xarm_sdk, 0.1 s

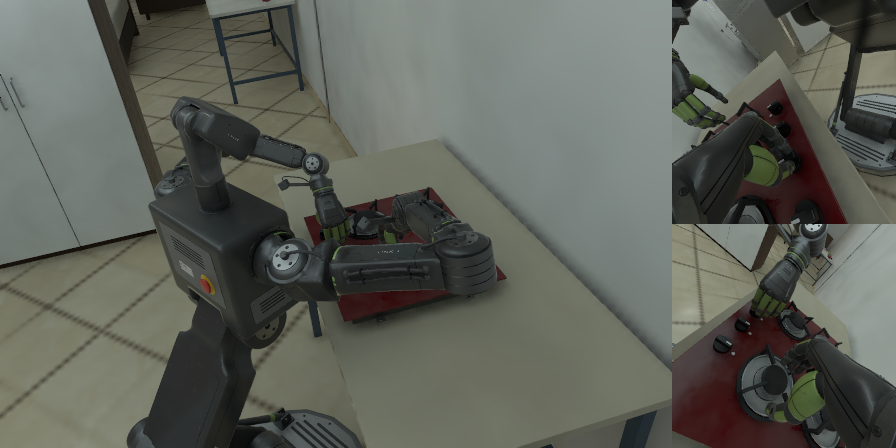R 374 -151 135, 0 2 -100, 50 87 2, 61, tips 15 9 124, 21 84 125, 4 84 126, -12 85 122, -28 87 109. L 363 67 77, -2 -2 -100, 46 89 -3, 7, tips 15 -36 124, 20 -57 125, 4 -58 124, -13 -53 122, -28 -56 109. Base. Camera -432 -902 983, 54 63 -56, 70 -70 -11
right.set_servo_cartesian([374.2, -151.3, 134.8, 179.0, -0.8, 150.2])
right.set_gripper_position(538)
right.move_thumb(15.3, 8.7, 124.5)
right.move_index(21.2, 84.5, 125.0)
right.move_middle(4.1, 84.5, 125.5)
right.move_ring(-12.1, 84.7, 122.0)
right.move_little(-27.7, 86.8, 109.2)
left.set_servo_cartesian([362.5, 67.0, 77.0, -178.3, -0.3, 152.7])
left.set_gripper_position(63)
left.move_thumb(14.9, -35.8, 124.1)
left.move_index(20.5, -57.3, 125.0)
left.move_middle(3.8, -58.4, 124.5)
left.move_ring(-12.6, -53.2, 122.1)
left.move_little(-28.0, -56.0, 109.3)
base.move(0.0, 0.0, 0.0)

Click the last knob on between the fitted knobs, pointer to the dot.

right.set_servo_cartesian([374.2, -151.4, 134.8, 179.0, -0.8, 150.2])
right.set_gripper_position(535)
right.move_thumb(15.4, 8.8, 124.5)
right.move_index(21.2, 84.7, 125.0)
right.move_middle(4.1, 84.6, 125.5)
right.move_ring(-12.1, 84.9, 122.0)
right.move_little(-27.4, 86.3, 108.9)
left.set_servo_cartesian([362.4, 67.9, 67.3, -178.4, -0.4, 152.7])
left.set_gripper_position(0)
left.move_thumb(16.2, -49.9, 119.3)
left.move_index(20.5, -48.7, 122.4)
left.move_middle(4.0, -55.5, 123.1)
left.move_ring(-12.6, -52.6, 122.0)
left.move_little(-27.8, -56.2, 109.3)
